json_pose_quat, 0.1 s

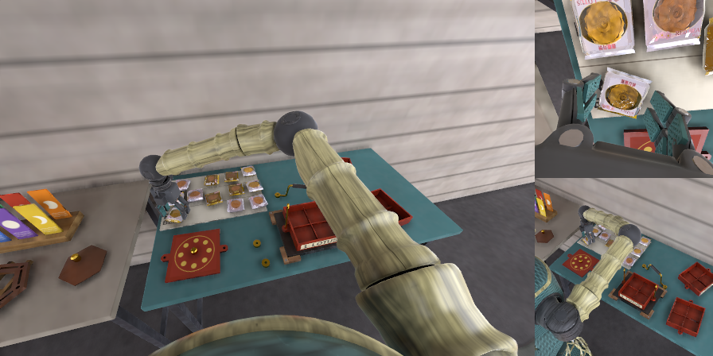R 722 263 42, 1 -1 -100, -32 -95 0, 78. Base. Head -10 41. Camera 133 -15 695, 74 -13 -66, -17 -98 0
{"arm": {"position": [0.722, 0.263, 0.042], "rotation": [0.003, 0.987, -0.163, 0.003], "gripper": 0.078}, "base": [0.000, 0.000, 0.000], "head": [-0.174, 0.722]}

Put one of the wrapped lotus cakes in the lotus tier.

{"arm": {"position": [0.722, 0.263, 0.033], "rotation": [0.003, 0.986, -0.167, 0.003]}, "head": [-0.171, 0.722]}
